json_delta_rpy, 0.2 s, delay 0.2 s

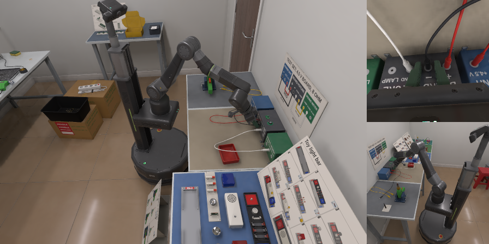R 721 -201 850, 55 13 -82, -23 97 0, 26. Base. Camera 562 -1129 1699, -21 70 -68, 97 23 -6

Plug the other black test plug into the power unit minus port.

{"arm": {"position": {"x": -11.2, "y": 0.3, "z": 17.0}, "rotation": {"roll": -0.4, "pitch": 0.2, "yaw": 0.5}}}
